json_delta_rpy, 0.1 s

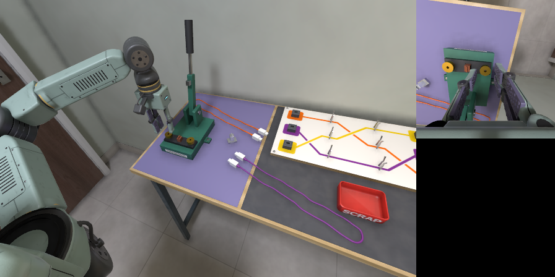R 656 -17 898, 0 0 -100, 16 99 0, 36. Camera 203 -301 1328, 67 21 -71, 18 -98 -11

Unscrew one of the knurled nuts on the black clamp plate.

{"arm": {"position": {"x": 1.2, "y": -0.3, "z": -6.2}, "rotation": {"roll": -0.1, "pitch": -0.2, "yaw": -3.1}}}
